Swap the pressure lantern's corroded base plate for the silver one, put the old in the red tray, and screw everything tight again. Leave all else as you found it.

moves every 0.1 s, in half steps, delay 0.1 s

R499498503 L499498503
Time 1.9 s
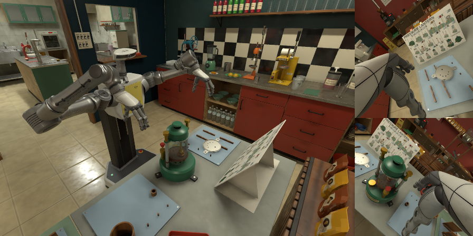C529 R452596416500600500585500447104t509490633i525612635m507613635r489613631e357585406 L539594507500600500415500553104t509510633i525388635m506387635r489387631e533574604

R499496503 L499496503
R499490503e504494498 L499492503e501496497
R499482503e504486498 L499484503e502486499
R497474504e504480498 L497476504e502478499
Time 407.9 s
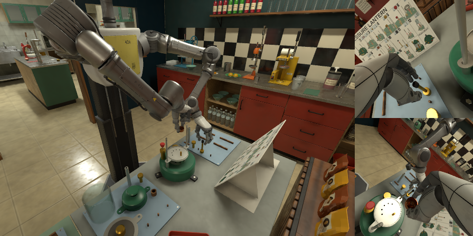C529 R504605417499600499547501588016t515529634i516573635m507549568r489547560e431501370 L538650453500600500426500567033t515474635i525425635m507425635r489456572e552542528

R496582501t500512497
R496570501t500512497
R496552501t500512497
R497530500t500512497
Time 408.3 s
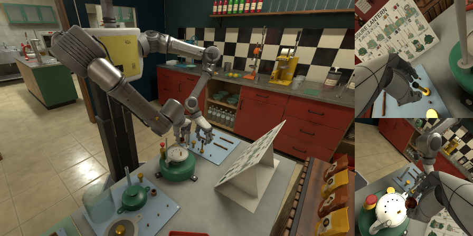C529 R504623418499600500547500588016t515529634i516573635m507549568r489547560e434516370 L538650453500600500426500567033t515474635i525425635m507425635r489456572e552542528

R498512501t500512497
Rt500512497
Rt500512497
Rt500512497
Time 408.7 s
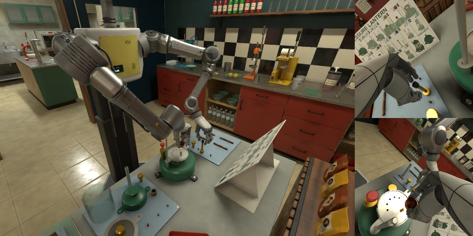C529 R504627417500600500547500588016t515529634i516573635m507549568r489547560e434520370 L538650453500600500426500567033t515474635i525425635m507425635r489456572e552542528

Rt500512497
Rt499512497
Rt499512497 L497498500
Rt499512497
Rt499512497 L497498500
Rt499512497
Rt499512497 L497498500
R496500501t499512497
R497510500t499512497
R497524500t499512497
R499532498t499512497
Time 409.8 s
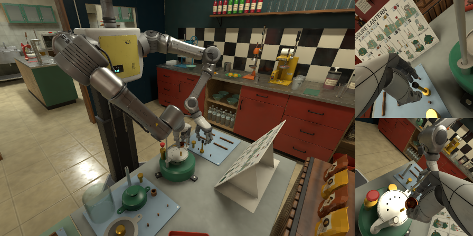C529 R504628417500600500547500588016t515529634i516573635m507549568r489547560e434521370 L538650453500600500426500567033t515474635i525425635m507425635r489456572e552542528

R499532498t499512497
R497526500t499512497
R497520502t499512497
R498518501t499512497
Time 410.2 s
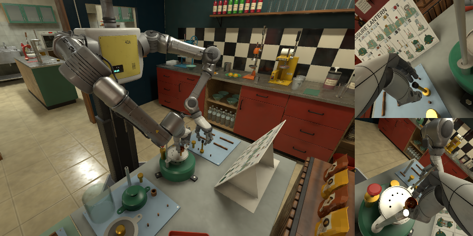C529 R504635417500600500547500588016t515529634i516573635m507549568r489547560e435527371 L538650453500600500426500567033t515474635i525425635m507425635r489456572e552542528

R498516501t499512497
R496516501t499512497
R497518500t499512497
R497516500t499512497
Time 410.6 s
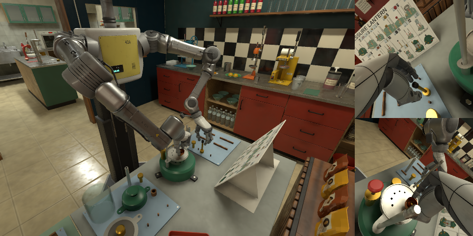C529 R504639417500600500547500588016t515529634i516573635m507549568r489547560e435531372 L538650453500600500426500567033t515474635i525425635m507425635r489456572e552542528

R498514501t499512497
R498508501t499512497
Rt499512497
Rt499512497
